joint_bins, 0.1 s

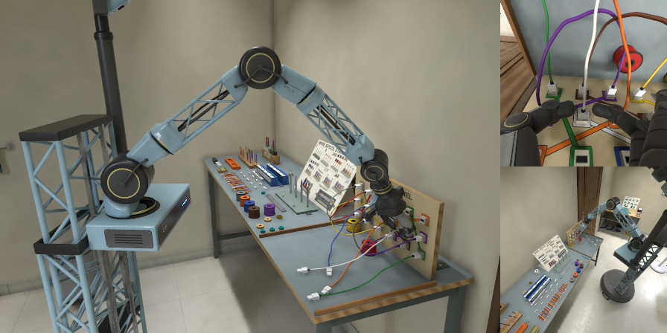R joints -11 48 -3 88 29 21 -131, 906 180 130, 38 21 -90, -44 90 2, 26, tips 0 -26 158, 30 123 159, 0 24 159, -30 120 161. Torso joints 565. Base. Camera 553 -997 719, -12 95 -29, 99 11 -4

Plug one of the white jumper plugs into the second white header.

118 121 117 137 130 123 144 53 128 128 128 128 128 128 128 125 128 128 128 128 128 128 128 128
